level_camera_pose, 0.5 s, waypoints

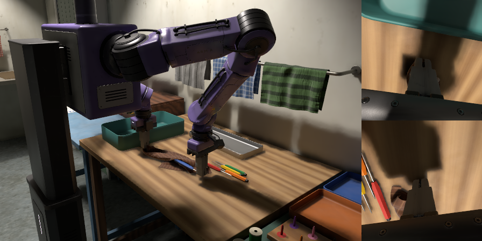R 66 508 962, 0 100 0, -71 0 -71, 2. L -153 501 1188, 0 100 1, 80 -1 61, 2. Base. Camera 536, 0 32 95, 100 1 0
R517627490500600500429500429002 L462625547500600501580499561002 B500500500

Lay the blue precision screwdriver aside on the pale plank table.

R524627482500600500428500431000 L462625547500600501580499561003
